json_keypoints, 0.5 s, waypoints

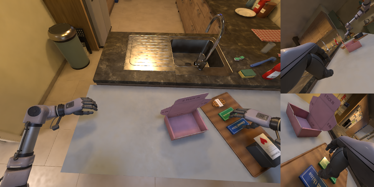R 443 -580 944, 17 6 -98, 70 70 16, 70, tips 15 4 124, 24 90 126, 5 89 125, -15 89 122, -37 88 109. L 490 272 993, 16 -61 -77, -32 71 -63, 26, tips 15 -26 125, 22 -67 125, 5 -67 126, -13 -68 122, -32 -68 109. Base. Head 0 58. Camera 229 0 1597, 53 0 -85, 0 -100 0
{"right": {"points": [423.1, -587.3, 1062.2, 411.6, -611.2, 936.7, 474.5, -548.0, 951.5], "thumb": [15.4, 4.2, 124.2], "index": [24.4, 89.7, 125.5], "middle": [5.0, 89.4, 125.3], "ring": [-14.6, 89.3, 121.7], "little": [-36.6, 87.7, 109.5]}, "left": {"points": [470.6, 345.5, 1085.9, 482.9, 288.6, 978.4, 497.6, 255.7, 1007.5], "thumb": [15.2, -26.1, 124.6], "index": [22.3, -67.3, 125.4], "middle": [5.0, -67.3, 125.7], "ring": [-12.6, -67.9, 122.0], "little": [-32.4, -67.8, 109.1]}, "base": [0.0, 0.0, 0.000], "head": [0.000, 1.013]}

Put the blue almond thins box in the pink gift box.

{"right": {"points": [431.4, -638.0, 1062.7, 394.9, -655.8, 941.1, 476.2, -616.8, 944.5], "thumb": [15.5, 4.2, 124.2], "index": [24.0, 89.6, 125.5], "middle": [5.0, 89.8, 125.2], "ring": [-14.8, 89.2, 121.7], "little": [-37.0, 89.4, 109.9]}, "left": {"points": [470.7, 345.5, 1085.9, 482.9, 288.8, 978.3, 497.8, 255.5, 1007.7], "thumb": [15.4, -26.0, 124.6], "index": [22.5, -68.0, 125.9], "middle": [5.0, -67.6, 125.1], "little": [-32.8, -67.9, 109.1]}, "base": [0.0, 0.1, 0.000]}
